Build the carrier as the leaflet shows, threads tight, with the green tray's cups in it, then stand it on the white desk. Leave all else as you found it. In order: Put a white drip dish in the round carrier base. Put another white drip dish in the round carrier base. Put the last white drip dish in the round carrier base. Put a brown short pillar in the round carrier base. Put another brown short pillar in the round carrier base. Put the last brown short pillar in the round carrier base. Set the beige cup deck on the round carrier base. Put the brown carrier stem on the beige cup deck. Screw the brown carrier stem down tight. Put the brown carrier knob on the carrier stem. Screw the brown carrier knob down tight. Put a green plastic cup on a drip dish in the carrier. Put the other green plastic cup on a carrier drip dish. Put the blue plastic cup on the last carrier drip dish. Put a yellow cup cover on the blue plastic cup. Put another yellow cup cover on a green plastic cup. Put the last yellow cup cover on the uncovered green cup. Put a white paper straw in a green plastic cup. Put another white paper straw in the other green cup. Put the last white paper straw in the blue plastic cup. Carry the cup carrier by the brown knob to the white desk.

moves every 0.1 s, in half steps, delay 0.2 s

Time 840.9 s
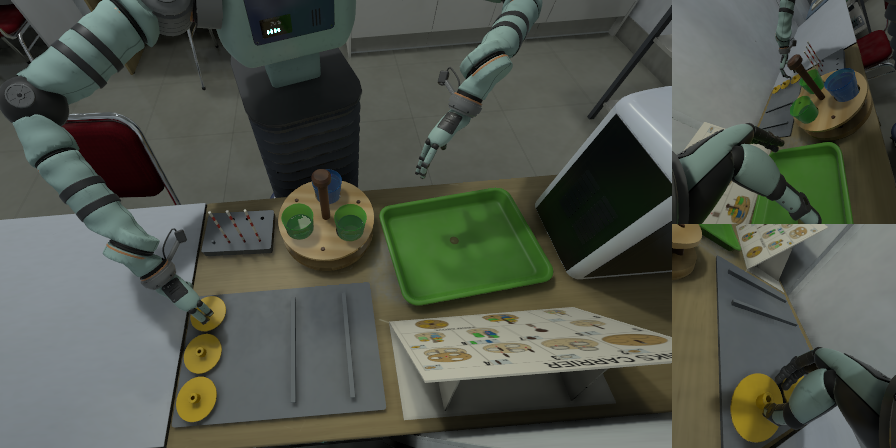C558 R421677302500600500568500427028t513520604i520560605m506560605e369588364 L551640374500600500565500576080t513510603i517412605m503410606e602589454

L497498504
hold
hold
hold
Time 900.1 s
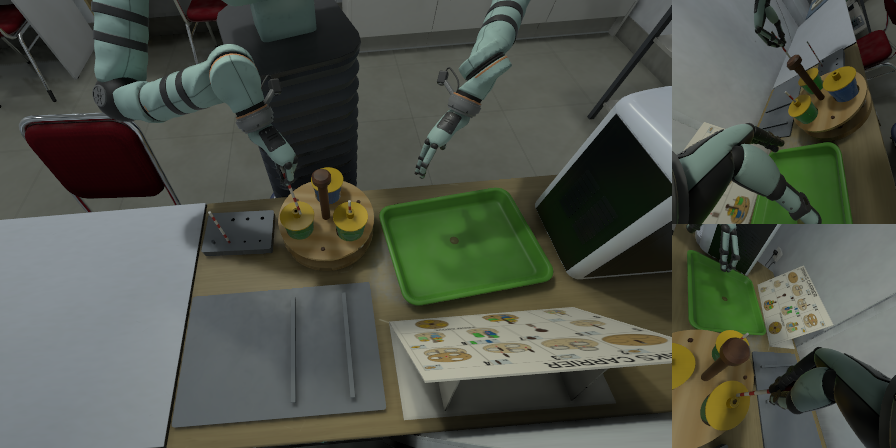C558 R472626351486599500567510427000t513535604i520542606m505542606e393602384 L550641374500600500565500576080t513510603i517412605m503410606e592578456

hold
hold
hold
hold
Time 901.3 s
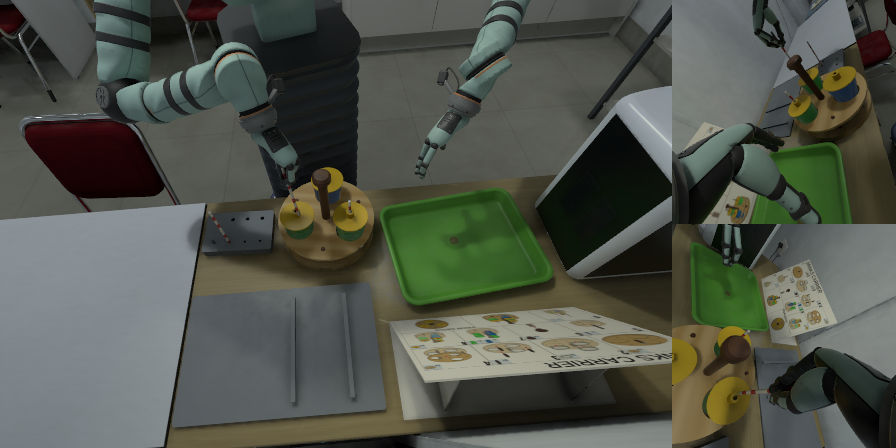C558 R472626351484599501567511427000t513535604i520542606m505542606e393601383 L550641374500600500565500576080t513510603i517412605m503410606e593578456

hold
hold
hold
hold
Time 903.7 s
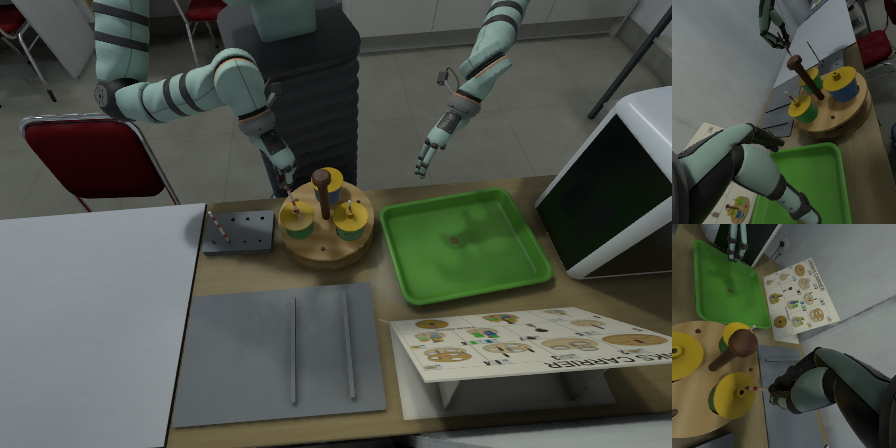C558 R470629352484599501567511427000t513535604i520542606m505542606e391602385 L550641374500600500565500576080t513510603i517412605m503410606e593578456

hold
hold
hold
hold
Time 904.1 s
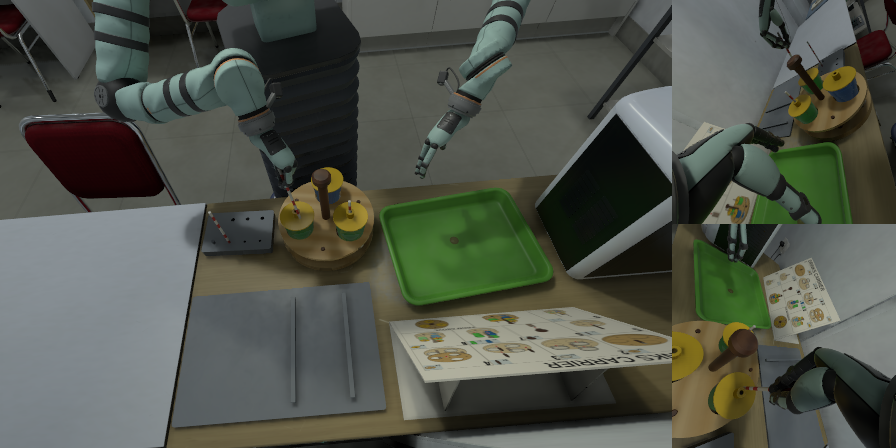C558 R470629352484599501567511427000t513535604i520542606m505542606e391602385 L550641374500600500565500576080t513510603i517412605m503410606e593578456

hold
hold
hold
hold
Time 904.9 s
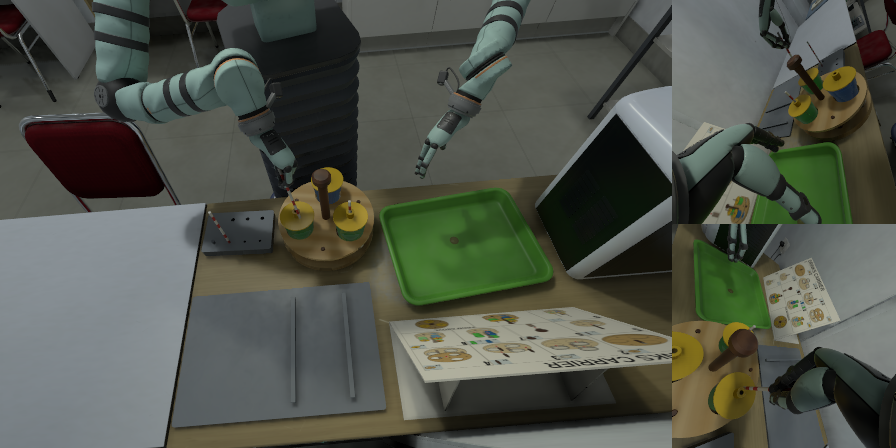C558 R470629352484599501567511427000t513535604i520542606m505542606e391602385 L550641374500600500565500576080t513510603i517412605m503410606e593578456

hold
hold
hold
R503496496507500507500
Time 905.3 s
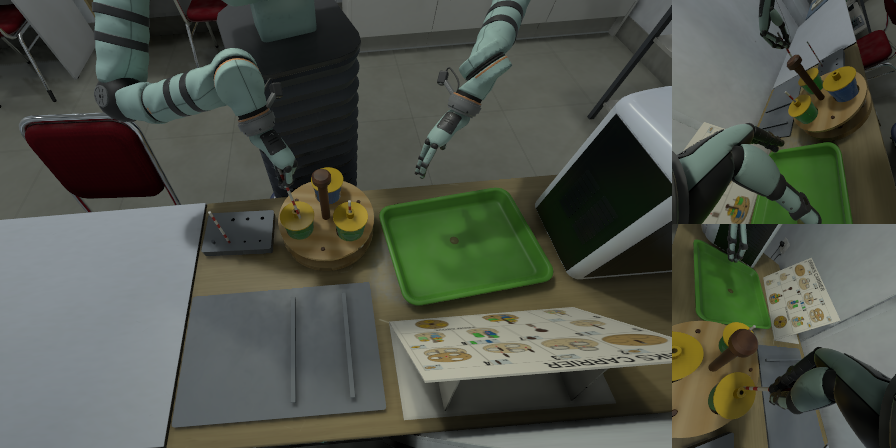C558 R470629352484599501567511427000t513535604i520542606m505542606e391602385 L550641374500600500565500576080t513510603i517412605m503410606e593578456

R505494491514500514500
R508494489514500516500
R507494491512500514500
R503494496509500509500
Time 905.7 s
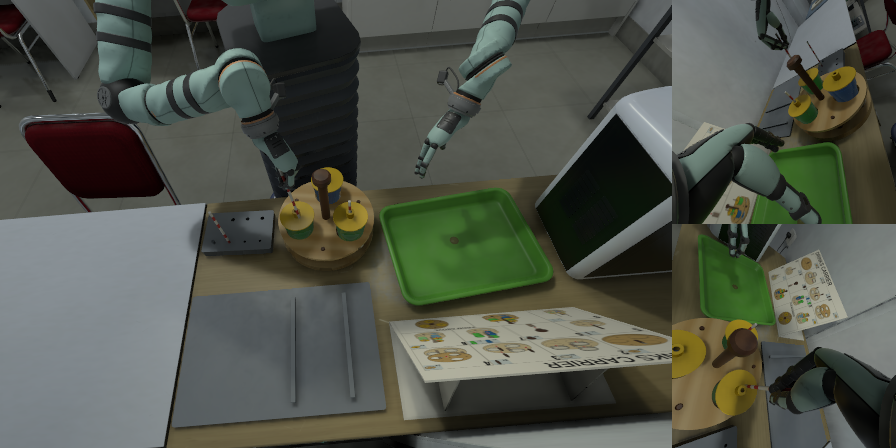C558 R471629351476597508566522428000t513535604i520542606m505542606e397601381 L550641374500600500565500576080t513510603i517412605m503410606e592578456

hold
hold
hold
hold
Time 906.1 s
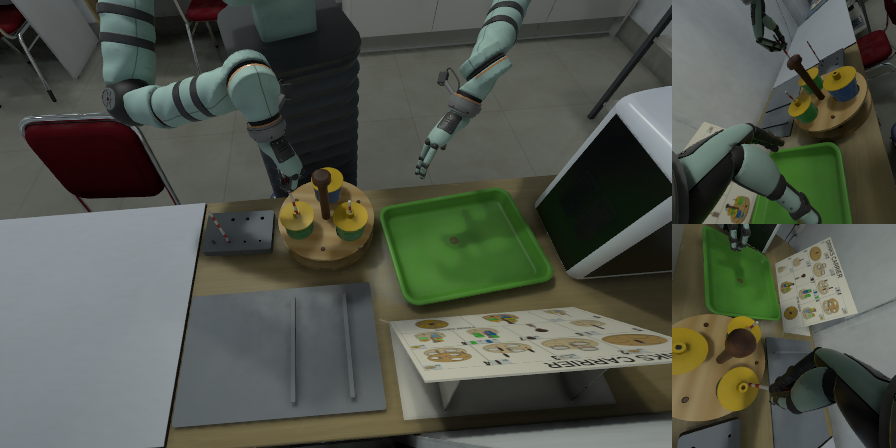C558 R471628350472595512565528429000t513535604i520542606m505542606e399600379 L550641374500600500565500576080t513510603i517412605m503410606e593578456

hold
hold
hold
hold
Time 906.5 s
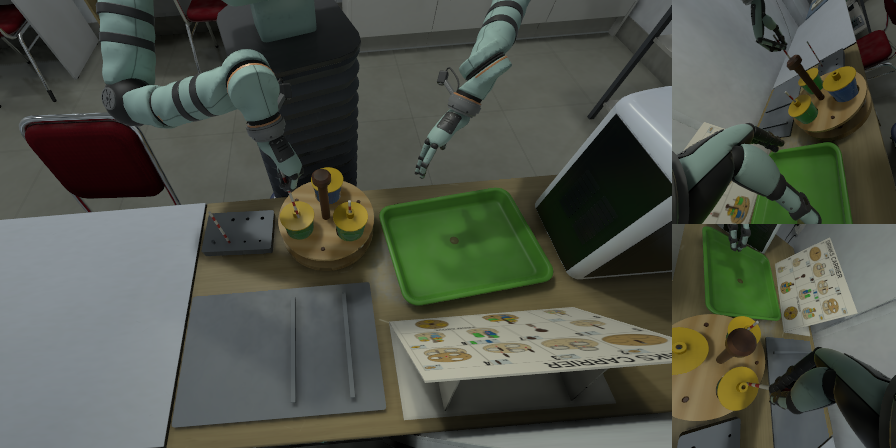C558 R471628350472595512565528429000t513535604i520542606m505542606e399600379 L550641374500600500565500576080t513510603i517412605m503410606e593578456

R498498502
hold
hold
hold
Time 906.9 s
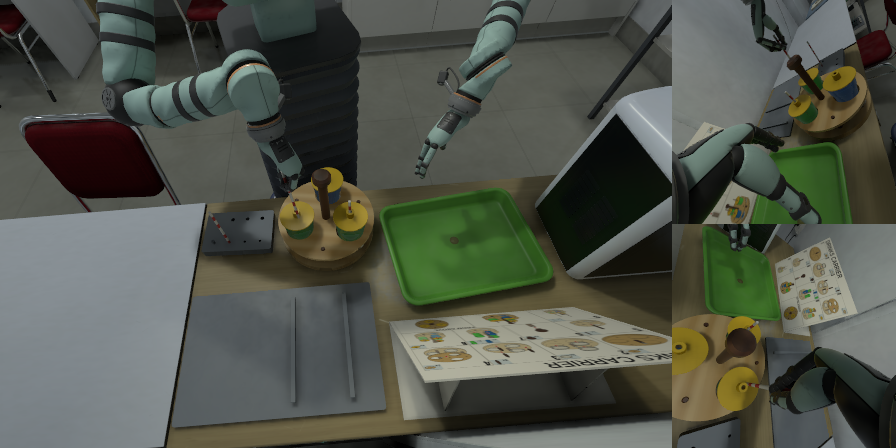C558 R471628350472595512565528429000t513535604i520542606m505542606e399600379 L550641374500600500565500576080t513510603i517412605m503410606e593578456

hold
hold
hold
hold
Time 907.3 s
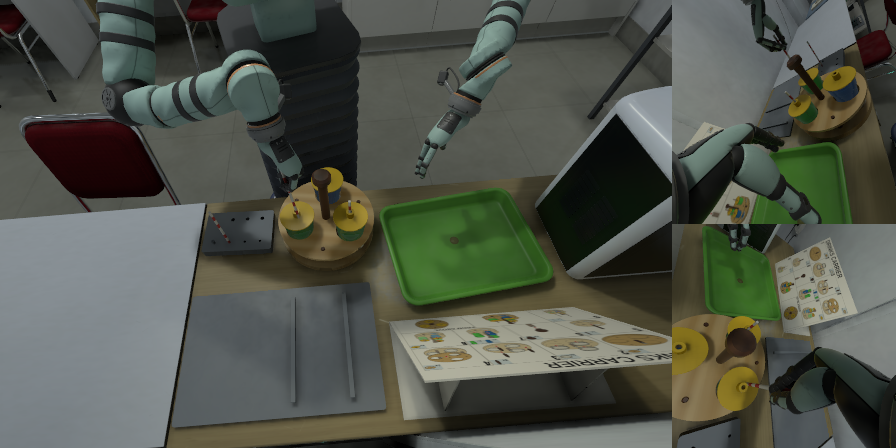C558 R471628350472595512565528429000t513535604i520542606m505542606e399600379 L550641374500600500565500576080t513510603i517412605m503410606e593578456

hold
hold
hold
hold
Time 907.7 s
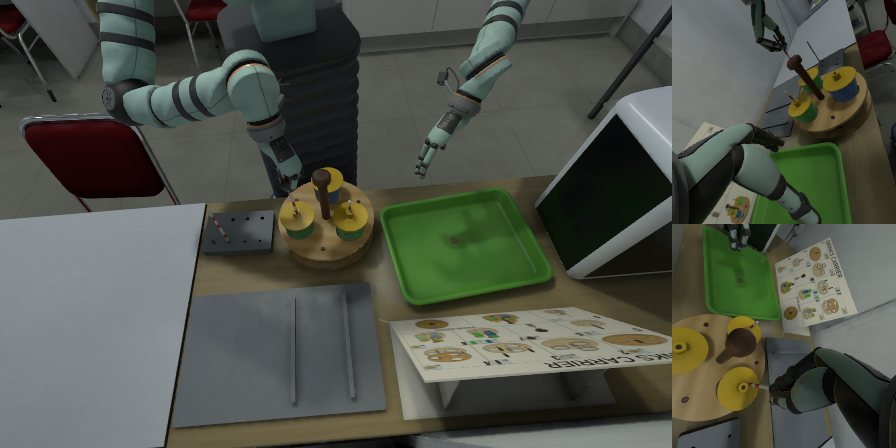C558 R471628350472595512565528429000t513535604i520542606m505542606e399600379 L550641374500600500565500576080t513510603i517412605m503410606e592578456

hold
hold
hold
hold
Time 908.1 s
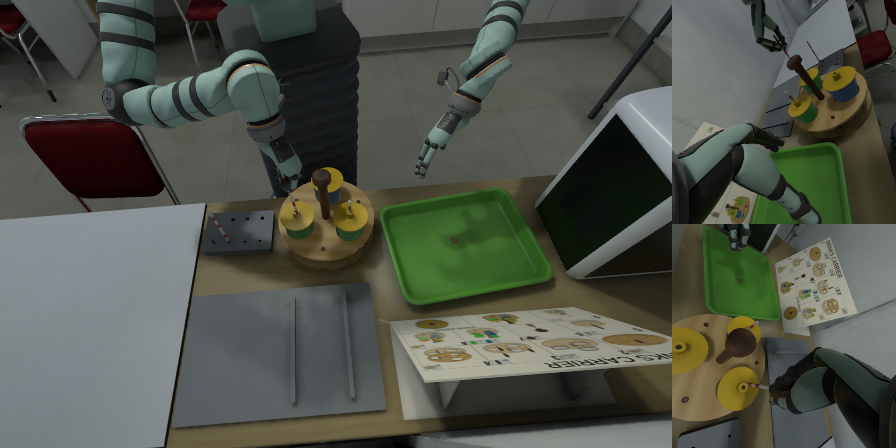C558 R471628350472595512565528429000t513535604i520542606m505542606e399600379 L550641374500600500565500576080t513510603i517412605m503410606e593578456

R493500505
R486504510
R489508508
R495512503
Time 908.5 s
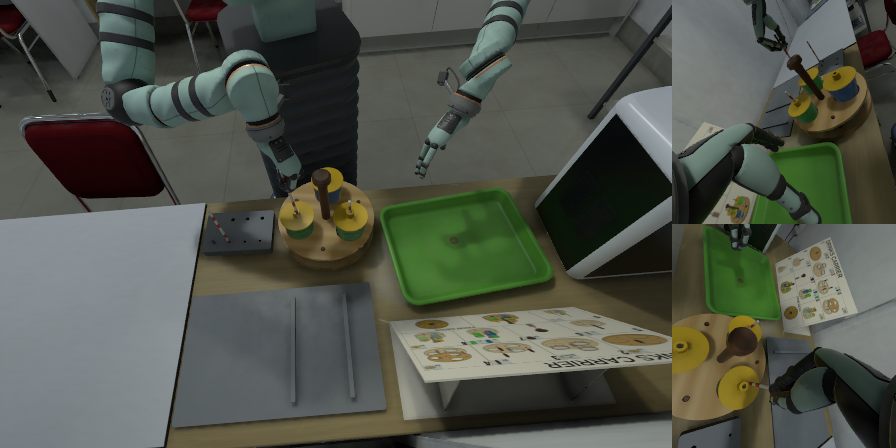C558 R470629351472595512565528429000t513535604i520542606m505542606e398600380 L550641374499600500565500576080t513510603i517412605m503410606e593578456

hold
R500502502
hold
hold
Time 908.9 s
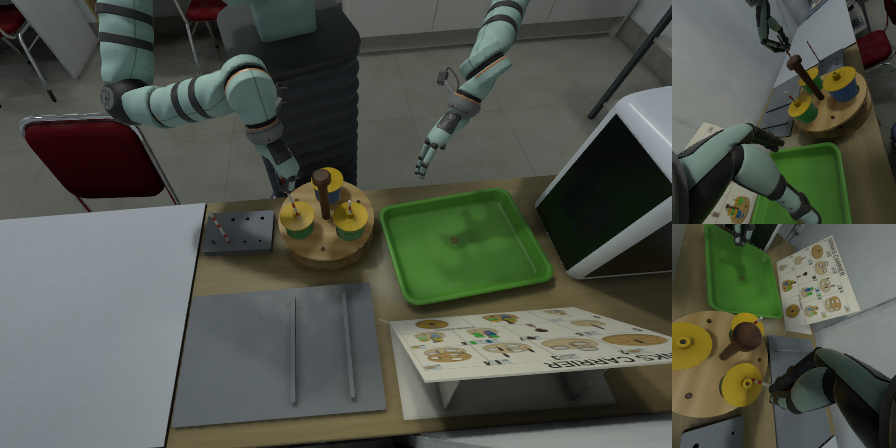C558 R470631351472595512565528429000t513535604i520542606m505542605e397601381 L550641374500600500565500576080t513510603i517412605m503410606e592578456

hold
hold
hold
hold
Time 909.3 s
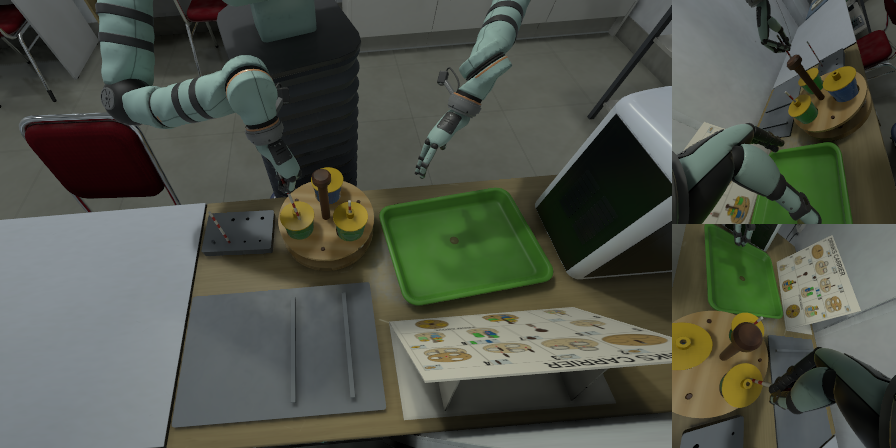C558 R470631351472595512565528429000t513535604i520542606m505542605e397601381 L550641374500600500565500576080t513510603i517412605m503410606e593578456

hold
hold
hold
hold
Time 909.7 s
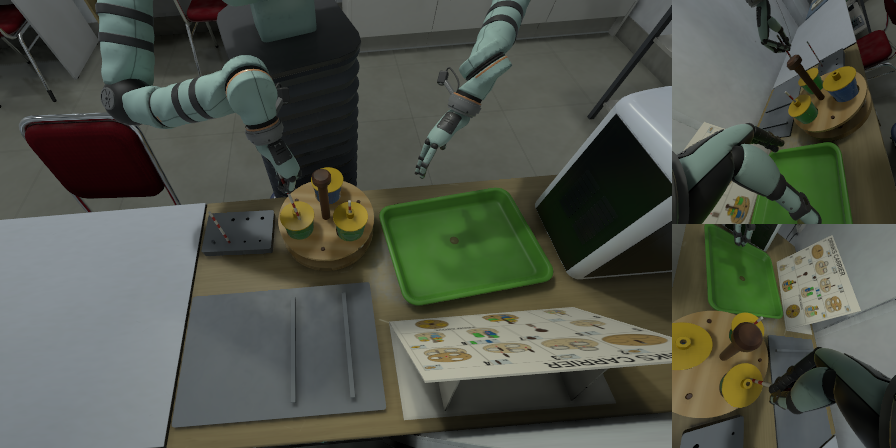C558 R470631351472595512565528429000t513535604i520542606m505542605e397601381 L550641374500600500565500576080t513510603i517412605m503410606e593578456

hold
hold
hold
hold
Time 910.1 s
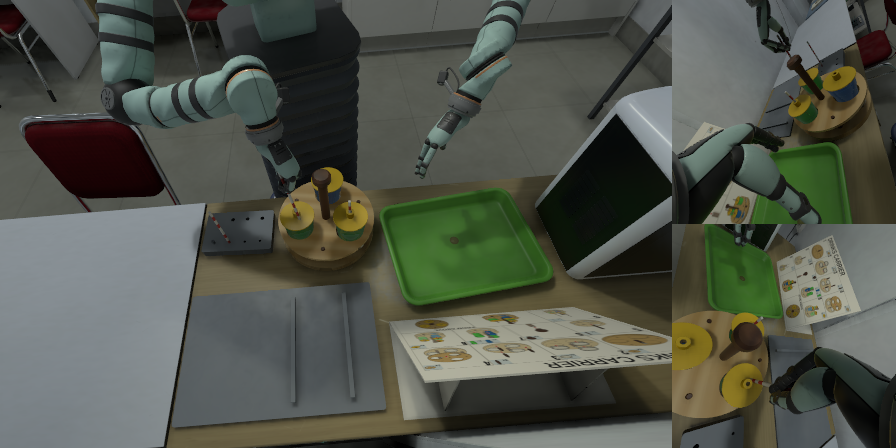C558 R470631351472595512565528429000t513535604i520542606m505542605e397601381 L550641374500600500565500576080t513510603i517412605m503410606e593578456

hold
hold
hold
hold
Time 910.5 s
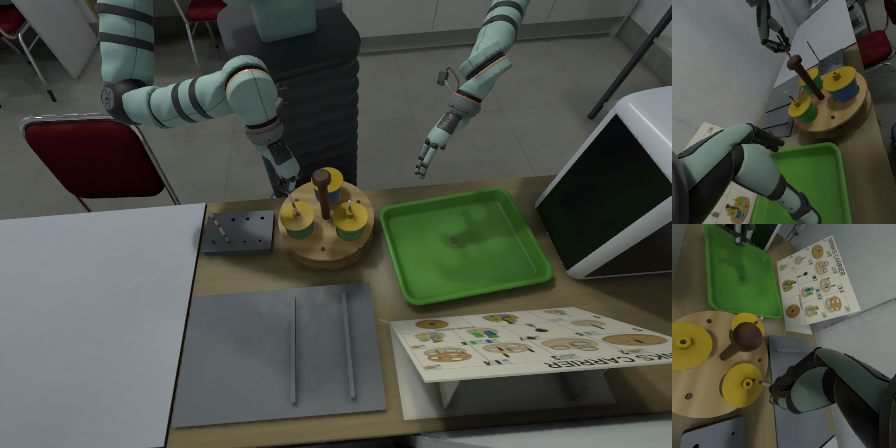C558 R470631351472595512565528429000t513535604i520542606m505542605e397601381 L550641374500600500565500576080t513510603i517412605m503410606e593578456

hold
hold
hold
hold
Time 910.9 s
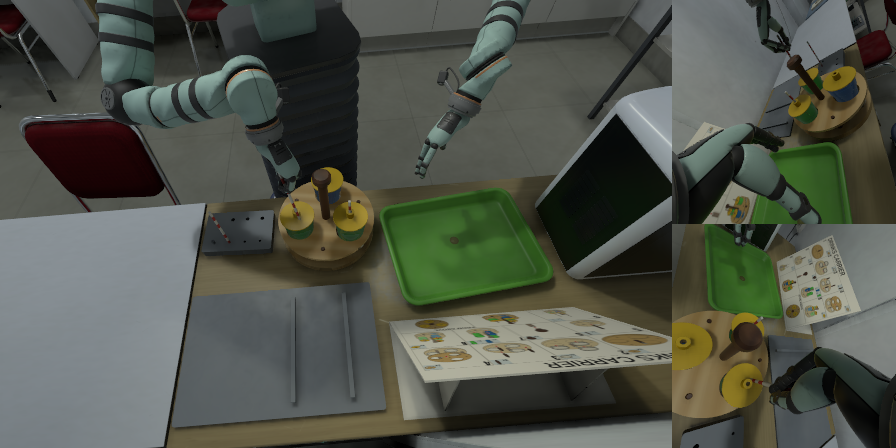C558 R470631351472595512565528429000t513535604i520542606m505542605e397601381 L550641374500600500565500576080t513510603i517412605m503410606e593578456

hold
hold
hold
hold
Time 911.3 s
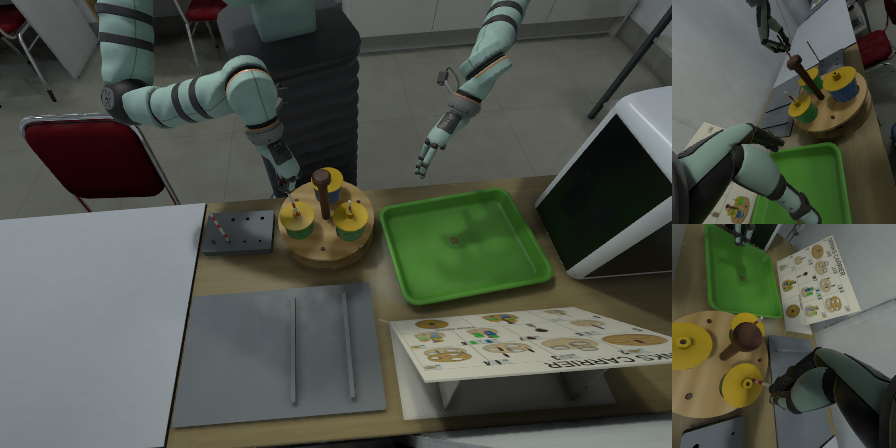C558 R470631351472595512565528429000t513535604i520542606m505542605e397601381 L550641374500600500565500576080t513510603i517412605m503410606e593578456

hold
hold
hold
hold
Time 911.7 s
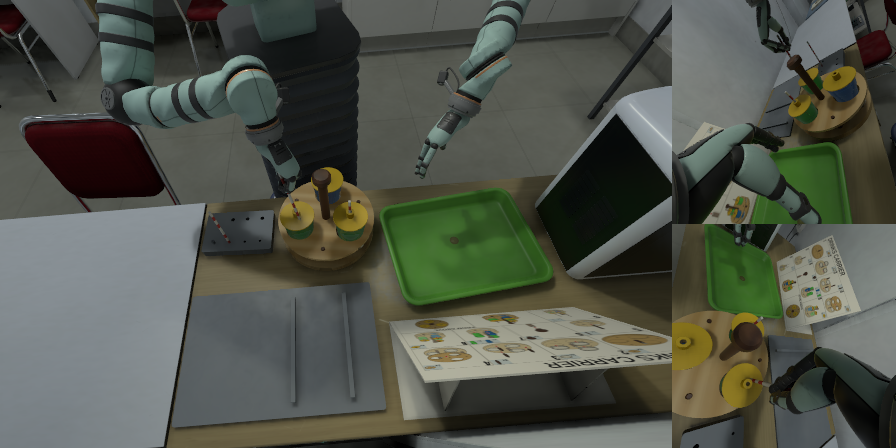C558 R470631351472595512565528429000t513535604i520542606m505542605e397601381 L550641374500600500565500576080t513510603i517412605m503410606e593578456

hold
hold
hold
hold
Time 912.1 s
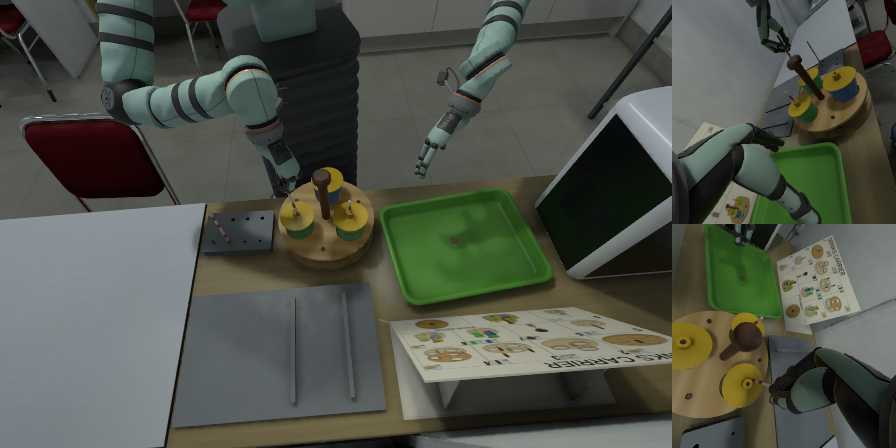C558 R470631351472595512565528429000t513535604i520542606m505542605e397601381 L550641374500600500565500576080t513510603i517412605m503410606e593578456

hold
hold
hold
hold
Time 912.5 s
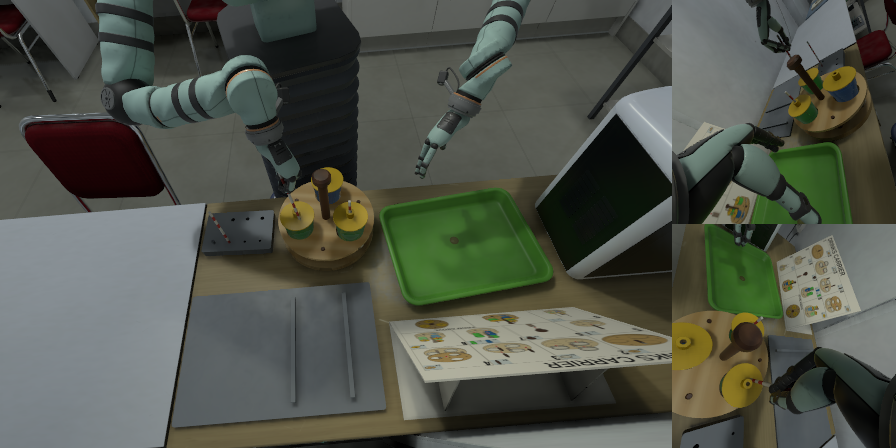C558 R470631351472595512565528429000t513535604i520542606m505542605e397601381 L550641374500600500565500576080t513510603i517412605m503410606e593578456

hold
hold
hold
hold
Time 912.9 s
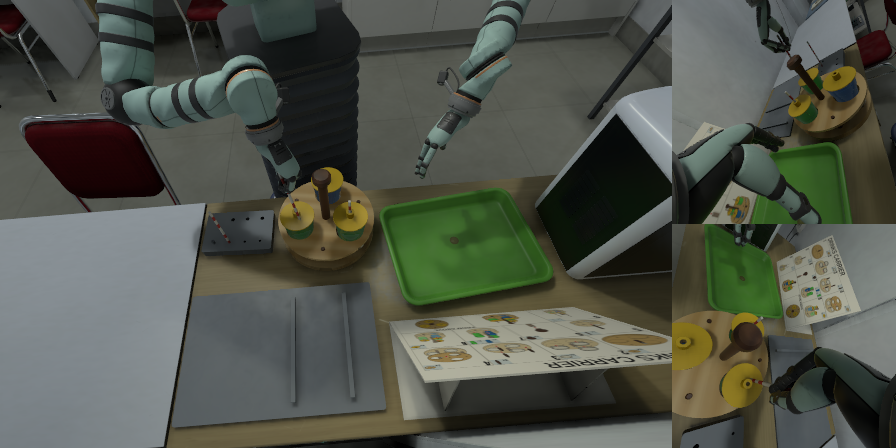C558 R470631351472595512565528429000t513535604i520542606m505542605e397601381 L550641374500600500565500576080t513510603i517412605m503410606e593578456

hold
hold
hold
hold
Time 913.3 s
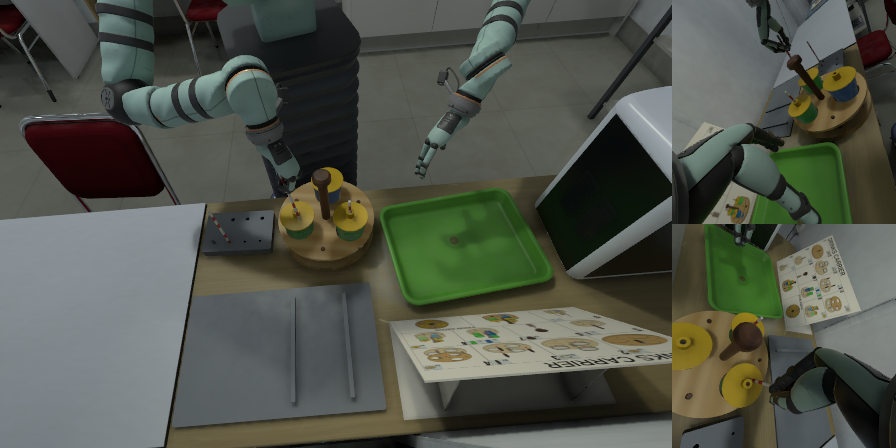C558 R470631351472595512565528429000t513535604i520542606m505542605e397601381 L550641374500600500565500576080t513510603i517412605m503410606e593578456

hold
hold
hold
hold
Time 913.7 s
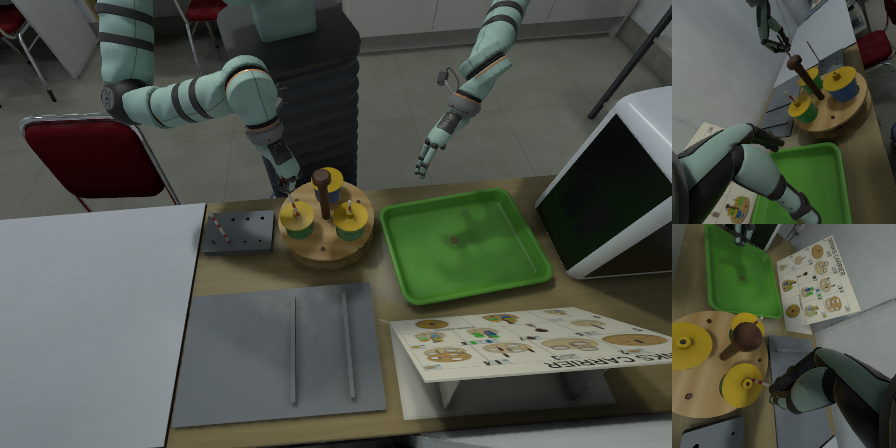C558 R470631351472595512565528429000t513535604i520542606m505542605e397601381 L550641374500600500565500576080t513510603i517412605m503410606e593578456

hold
hold
hold
L491488482500512500500
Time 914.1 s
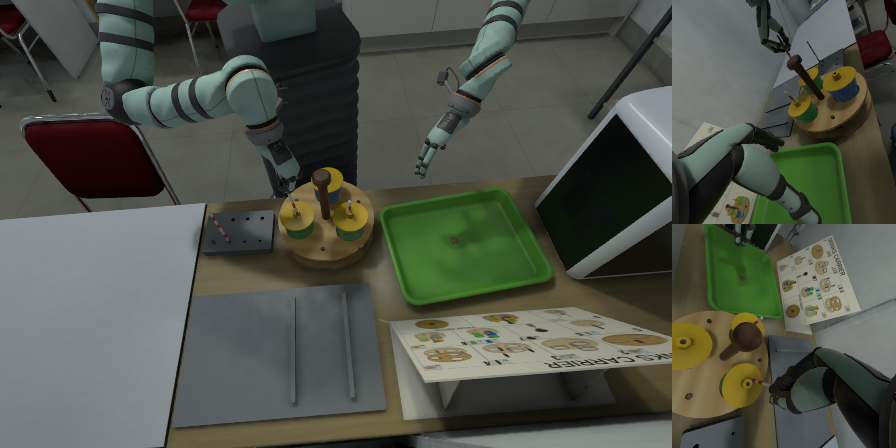C558 R470631351472595512565528429000t513535604i520542606m505542605e397601381 L550641374500600500565500576080t513510603i517412605m503410606e593578456

L480478460500524500500
L474474447498530500500
L472470443498534500500
L471468441500536498500
